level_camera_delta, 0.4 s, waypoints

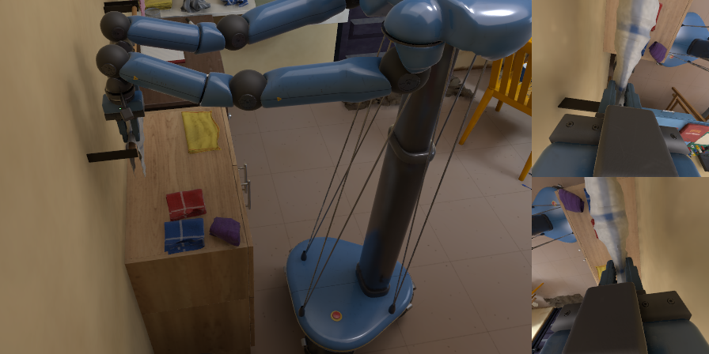R -376 841 1159, 0 100 0, -98 0 -18, 20. L -346 840 994, 0 100 0, 98 0 18, 20. Base. Camera 2124, 1 71 71, 100 -1 0

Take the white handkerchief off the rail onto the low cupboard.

R501493500500500500497 L500493500500500500496 B500500500
